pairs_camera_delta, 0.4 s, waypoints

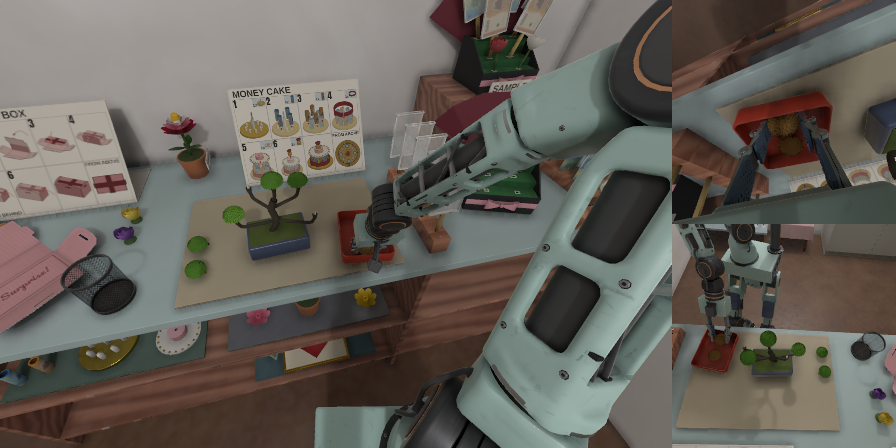R 84 59 745, -4 31 95, -99 9 -7, 48. Camera 617, 0 -70 -72

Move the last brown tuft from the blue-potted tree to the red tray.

position x=-1 y=+2 z=+3 rotation rx=+0.1 ry=+0.0 rz=+0.0 grip=-9
